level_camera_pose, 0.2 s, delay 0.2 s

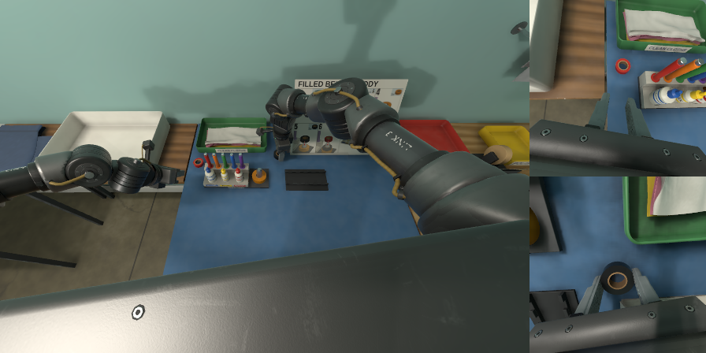R 66 689 528, 0 100 0, -16 0 99, 48. L -317 597 374, 13 82 56, 98 -1 -22, 28. Camera 703, 0 86 51, 100 0 0
R517672382500600500484500599048 L421649344513582556598499478028

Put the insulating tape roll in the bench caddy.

R517671382501600500483500599038
